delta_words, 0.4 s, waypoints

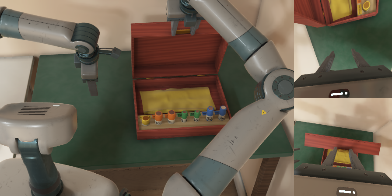R 114 730 1065, -4 86 51, 100 0 8, 50. L -181 892 1000, -3 94 34, 7 35 -94, 72. Base. Camera 1044, 0 70 72, 100 0 0

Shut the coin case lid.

R right 8 down 48 near 90 tipnear 5 tipright 1 close 10 L right 0 B500500500
